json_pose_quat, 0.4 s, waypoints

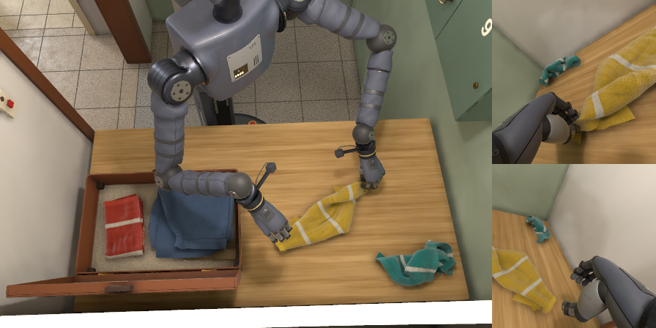R 526 -216 233, 13 11 -99, 99 6 14, 43, tips 15 18 124, 21 76 125, 4 76 125, -12 77 122, -28 79 109. L 593 167 34, 8 -2 -100, -96 26 -8, 0, tips 14 -42 124, 22 -58 126, 2 -57 127, -12 -49 122, -27 -51 110. Base. Camera 661 -430 1402, -28 21 -94, 65 76 -2
{"right": {"position": [0.526, -0.216, 0.233], "rotation": [0.010, 0.680, 0.728, 0.084], "gripper": 0.043, "thumb": [0.015, 0.018, 0.124], "index": [0.021, 0.076, 0.125], "middle": [0.004, 0.076, 0.125], "ring": [-0.012, 0.077, 0.122], "little": [-0.028, 0.079, 0.109]}, "left": {"position": [0.593, 0.167, 0.034], "rotation": [0.025, -0.607, 0.793, -0.031], "gripper": 0.000, "thumb": [0.014, -0.042, 0.124], "index": [0.022, -0.058, 0.126], "middle": [0.002, -0.057, 0.127], "ring": [-0.012, -0.049, 0.122], "little": [-0.027, -0.051, 0.110]}, "base": [0.000, 0.000, 0.000]}

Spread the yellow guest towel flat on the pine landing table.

{"right": {"position": [0.525, -0.216, 0.233], "gripper": 0.044, "thumb": [0.015, 0.017, 0.124]}, "left": {"position": [0.590, 0.165, 0.076], "rotation": [0.034, -0.610, 0.790, -0.039], "thumb": [0.022, -0.085, 0.096], "index": [0.019, -0.033, 0.113], "middle": [0.005, -0.041, 0.118]}}
